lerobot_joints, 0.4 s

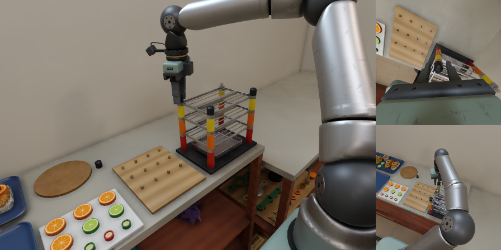R joints 55 40 82 95 -40 81 2, 533 -13 215, 0 0 -100, 50 -87 0, 40. Torso joints 485. Base. Camera 0 391 471, 69 -55 -47, -65 -76 -5
{"j1.pos": 55.0, "j2.pos": 40.0, "j3.pos": 81.9, "j4.pos": 94.5, "j5.pos": -40.1, "j6.pos": 81.1, "j7.pos": 1.8, "grip.pos": 36, "t1.pos": 485.5, "forward.pos": 0.0, "left.pos": 0.0, "turn_left.pos": 0.0}

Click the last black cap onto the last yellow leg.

{"j1.pos": 51.3, "j2.pos": 39.3, "j3.pos": 81.2, "j4.pos": 89.8, "j5.pos": -39.0, "j6.pos": 84.7, "j7.pos": 1.1, "grip.pos": 36, "t1.pos": 485.5, "forward.pos": 0.0, "left.pos": -0.1, "turn_left.pos": 0.0}
